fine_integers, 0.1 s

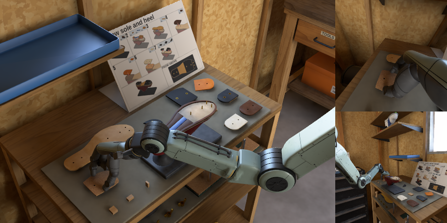R 727 335 837, 12 44 -89, 96 -28 0, 33, tips 20 20 149, 20 91 150, 8 53 81, -13 48 73. Camera 98 874 1808, 43 -62 -66, -82 -58 1
72740,33540,83719,-22450,-16828,-5362,3254,1995,2026,14859,1968,9108,14998,806,5271,8116,-1324,4845,7256

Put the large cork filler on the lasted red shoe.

72708,33563,83645,-22445,-16822,-5309,1715,1997,3139,14700,2066,8005,14845,805,5268,7840,-1324,4938,7055
